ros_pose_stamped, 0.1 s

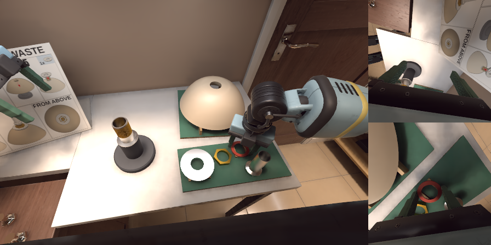R 418 -221 31, 1 0 -100, -52 -85 0, 58. L 521 349 200, 1 -25 -97, 100 7 0, 110. Base. Head -6 52. Camera 186 -8 482, 62 -6 -78, -10 -99 0
right_pose: {position: {x: 0.4177, y: -0.2213, z: 0.0311}, orientation: {x: 0.963, y: -0.269, z: 0.004, w: 0.001}}
right_gripper: {position: 0.0580}
left_pose: {position: {x: 0.5207, y: 0.3492, z: 0.1996}, orientation: {x: 0.676, y: 0.726, z: -0.089, w: 0.092}}
left_gripper: {position: 0.1100}
base: {forward: 0.0000, left: 0.0000, turn_left: 0.000}
head: {pan: -0.103, tilt: 0.901}

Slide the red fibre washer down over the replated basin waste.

right_pose: {position: {x: 0.4179, y: -0.2193, z: 0.0421}, orientation: {x: 0.963, y: -0.269, z: 0.003, w: 0.000}}
right_gripper: {position: 0.0551}
left_pose: {position: {x: 0.5206, y: 0.3491, z: 0.1994}, orientation: {x: 0.676, y: 0.726, z: -0.089, w: 0.092}}
head: {pan: -0.105, tilt: 0.898}
